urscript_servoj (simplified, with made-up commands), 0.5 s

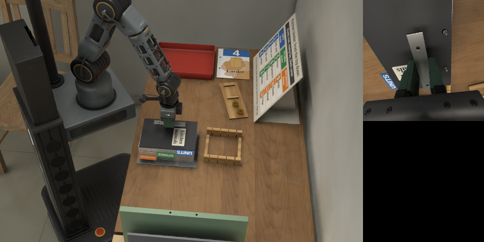R joints 52 17 135 0 28 -18, 255 -247 125, 0 1 -100, 56 83 0, 19. Torso joints 519. Base. Camera -314 -1380 1464, 33 60 -73, 88 -48 0
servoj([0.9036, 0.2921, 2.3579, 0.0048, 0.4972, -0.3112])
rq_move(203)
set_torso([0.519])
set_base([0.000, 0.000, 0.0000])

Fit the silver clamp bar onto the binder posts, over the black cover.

servoj([0.9052, 0.2950, 2.3657, 0.0121, 0.4863, -0.3059])
rq_move(255)
set_base([0.000, 0.000, 0.0003])
